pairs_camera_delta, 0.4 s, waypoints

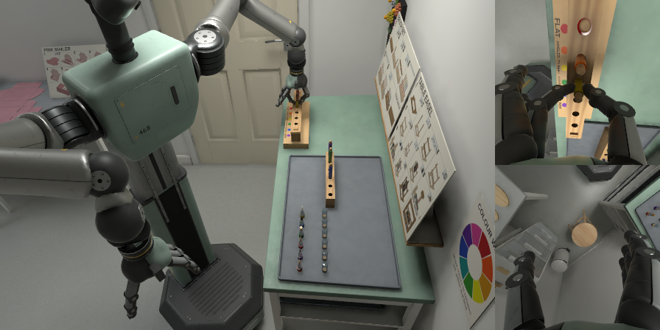R -180 252 763, 12 70 70, 71 -55 43, 126, tips 0 -75 145, 23 74 147, 0 74 147, -23 74 147. L 222 -286 1647, 10 70 71, 99 3 -17, 8, tips 0 16 144, 23 -78 145, 0 -10 146, -23 -84 143. Base. Camera 1114, -12 -70 -70

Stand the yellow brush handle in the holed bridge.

R: position x=+0 y=+0 z=+0 | L: position x=-1 y=-1 z=-1 rotation rx=+0.0 ry=-0.1 rz=+0.0 grip=+3 thumb thumb_x=+0 thumb_y=+1 thumb_z=+0 index index_x=+0 index_y=-1 index_z=+0 middle middle_x=+0 middle_y=-1 middle_z=+0 ring ring_x=+0 ring_y=-1 ring_z=+0 | base forward=+0 left=+0 turn_left=+0.0
